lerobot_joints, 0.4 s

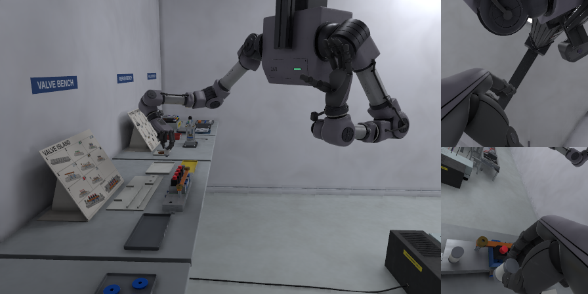R joints 11 46 82 80 -111 -111, 364 -482 186, 1 1 -100, -39 92 0, 17, tips 15 31 124, 22 65 125, 5 62 125, -12 43 55, -28 40 51. L joints -40 11 137 7 69 5, 244 277 573, 76 -17 62, 61 -13 -78, 96, tips 15 12 123, 26 -105 124, 5 -106 125, -16 -106 122, -40 -102 103. Torso joints 668. Base. Camera 943 874 545, -53 -81 -24, -84 55 1
{"right_j1.pos": 10.7, "right_j2.pos": 45.9, "right_j3.pos": 82.0, "right_j4.pos": 79.9, "right_j5.pos": -110.8, "right_j6.pos": -110.9, "right_grip.pos": 18, "right_thumb_x.pos": 15.4, "right_thumb_y.pos": 31.5, "right_thumb_z.pos": 123.9, "right_index_x.pos": 22.0, "right_index_y.pos": 64.5, "right_index_z.pos": 125.0, "right_middle_x.pos": 5.0, "right_middle_y.pos": 62.4, "right_middle_z.pos": 125.2, "right_ring_x.pos": -11.8, "right_ring_y.pos": 42.5, "right_ring_z.pos": 55.3, "right_little_x.pos": -27.7, "right_little_y.pos": 40.1, "right_little_z.pos": 50.6, "left_j1.pos": -40.1, "left_j2.pos": 11.3, "left_j3.pos": 137.4, "left_j4.pos": 7.3, "left_j5.pos": 68.8, "left_j6.pos": 4.6, "left_grip.pos": 100, "left_thumb_x.pos": 15.0, "left_thumb_y.pos": 12.0, "left_thumb_z.pos": 123.1, "left_index_x.pos": 25.9, "left_index_y.pos": -105.5, "left_index_z.pos": 124.4, "left_middle_x.pos": 5.0, "left_middle_y.pos": -106.2, "left_middle_z.pos": 125.3, "left_ring_x.pos": -16.1, "left_ring_y.pos": -106.3, "left_ring_z.pos": 121.7, "left_little_x.pos": -39.7, "left_little_y.pos": -102.1, "left_little_z.pos": 103.2, "t1.pos": 668.2, "forward.pos": 0.0, "left.pos": 0.0, "turn_left.pos": 0.0}

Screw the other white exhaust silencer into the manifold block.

{"right_j1.pos": 11.5, "right_j2.pos": 45.1, "right_j3.pos": 81.7, "right_j4.pos": 78.6, "right_j5.pos": -112.2, "right_j6.pos": -111.4, "right_grip.pos": 2, "right_thumb_x.pos": 17.4, "right_thumb_y.pos": 50.3, "right_thumb_z.pos": 117.4, "right_index_x.pos": 21.1, "right_index_y.pos": 55.1, "right_index_z.pos": 122.2, "right_middle_x.pos": 5.0, "right_middle_y.pos": 51.8, "right_middle_z.pos": 120.5, "right_ring_x.pos": -11.6, "right_ring_y.pos": 42.2, "right_ring_z.pos": 55.5, "right_little_x.pos": -27.4, "right_little_y.pos": 39.8, "right_little_z.pos": 50.8, "left_j1.pos": -40.1, "left_j2.pos": 11.5, "left_j3.pos": 137.5, "left_j4.pos": 7.5, "left_j5.pos": 68.8, "left_j6.pos": 4.5, "left_grip.pos": 100, "left_thumb_x.pos": 15.0, "left_thumb_y.pos": 11.9, "left_thumb_z.pos": 123.1, "left_index_x.pos": 25.9, "left_index_y.pos": -105.4, "left_index_z.pos": 124.4, "left_middle_x.pos": 5.0, "left_middle_y.pos": -106.2, "left_middle_z.pos": 125.3, "left_ring_x.pos": -16.1, "left_ring_y.pos": -106.3, "left_ring_z.pos": 121.7, "left_little_x.pos": -39.7, "left_little_y.pos": -102.0, "left_little_z.pos": 103.2, "t1.pos": 668.2, "forward.pos": 0.0, "left.pos": 0.5, "turn_left.pos": 0.0}
